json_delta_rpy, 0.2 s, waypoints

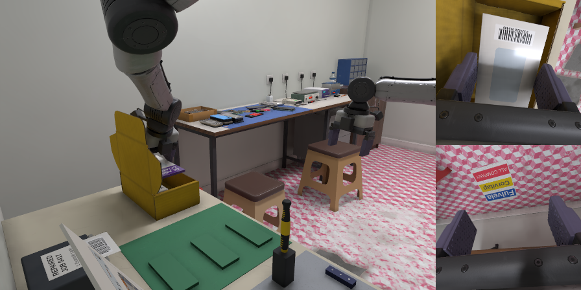R 440 -66 122, 4 10 -99, -93 -35 -7, 94. L 534 506 117, 38 16 -91, 41 -91 1, 73. Base. Camera -277 540 403, 92 -25 -30, -27 -96 -2

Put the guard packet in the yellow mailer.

{"right": {"position": {"x": 0.2, "y": 0.4, "z": 0.0}, "rotation": {"roll": 0.1, "pitch": 0.0, "yaw": 0.0}}, "left": {"position": {"x": 7.9, "y": 6.5, "z": -13.0}, "rotation": {"roll": 0.2, "pitch": -0.1, "yaw": 0.2}, "grip": 0.74}, "base": {"forward": 0.1, "left": -0.2, "turn_left": 0.0}}
